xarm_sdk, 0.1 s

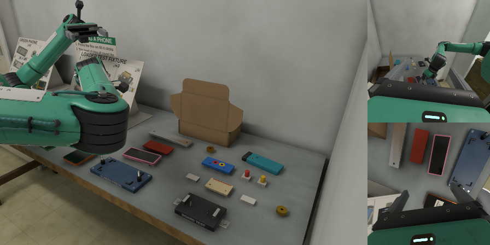R 587 -48 106, 26 -4 -96, -63 -76 -14, 110. L 605 174 380, -1 -100 -8, -100 1 -2, 110. Camera 317 -842 517, 52 73 -44, 82 -57 1
right.set_servo_cartesian([587.1, -48.5, 106.3, -171.7, -12.9, -41.7])
right.set_gripper_position(850)
left.set_servo_cartesian([605.3, 174.3, 379.9, -168.7, -85.3, -101.8])
left.set_gripper_position(850)

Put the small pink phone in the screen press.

right.set_servo_cartesian([590.4, -56.8, 81.3, -178.1, -20.4, -46.9])
left.set_servo_cartesian([605.4, 174.3, 380.1, -168.1, -85.3, -102.3])
